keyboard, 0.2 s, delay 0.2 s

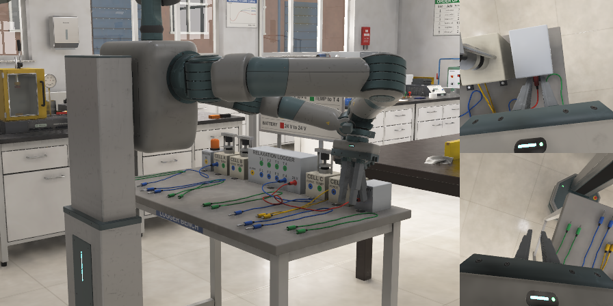R 330 423 1698, -18 97 -19, -74 0 67, 23. L 430 489 2000, 20 97 16, 62 0 -79, 23. Base. Camera 542, 0 17 99, 100 1 0

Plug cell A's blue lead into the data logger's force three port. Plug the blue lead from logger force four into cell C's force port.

R> a11 f1 w11 L> a18 r17 s2 q3
